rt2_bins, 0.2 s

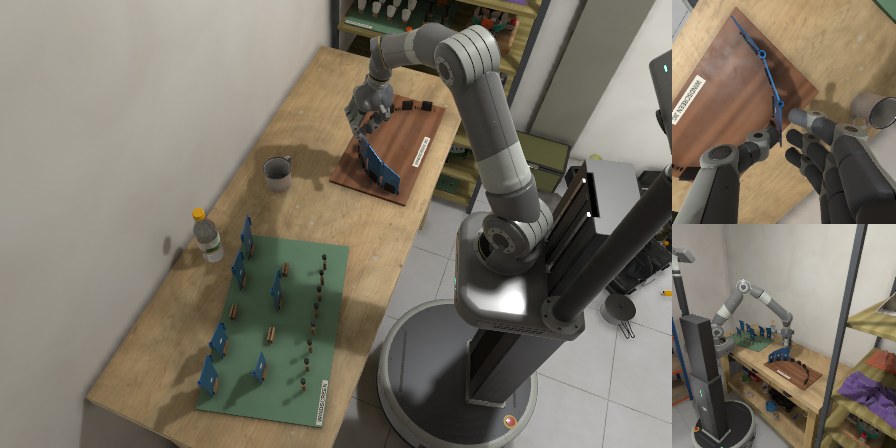R 448 -418 182, 16 4 -99, 90 42 16, 8, tips 0 -18 176, 30 14 178, 0 13 178, -30 14 178. Base. Camera 361 697 1338, 9 -55 -83, -99 -15 0

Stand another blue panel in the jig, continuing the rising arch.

0 130 131 166 128 128 128 209 128 130 128 128 128 128 128 128 128 128 129 128 128 128 128
